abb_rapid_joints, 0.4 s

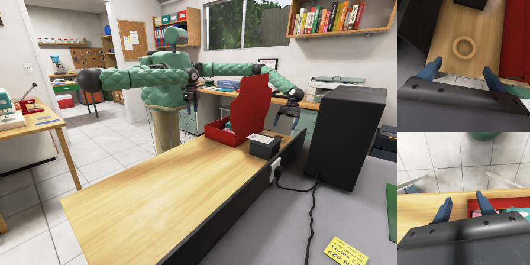R joints 98 67 -95 138 -87 89 62, 520 -270 153, 0 0 -100, -16 99 0, 56. L joints 92 30 -106 71 131 -55 -66, 959 71 63, -1 -62 -79, -100 2 0, 96. Torso joints 576. Base. Camera 1289 -1026 468, -63 67 -39, 73 68 -2
T_ROB_R: MoveAbsJ [97.7,67.4,-95.5,138.3,-87.3,88.9,61.9], vmax, fine, tool0;
T_ROB_R: g_MoveTo 56.3;
T_ROB_L: MoveAbsJ [91.6,30.4,-105.7,71.4,131.3,-55.2,-66.2], vmax, fine, tool0;
T_ROB_L: g_MoveTo 96.0;
Set_torso [576.1];
Set_base [0.0,0.0,0.0];

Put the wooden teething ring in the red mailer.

T_ROB_R: MoveAbsJ [97.8,67.4,-95.4,138.4,-87.2,88.9,61.9], vmax, fine, tool0;
T_ROB_L: MoveAbsJ [92.1,26.2,-108.2,69.8,130.2,-54.1,-63.5], vmax, fine, tool0;
Set_torso [575.2];
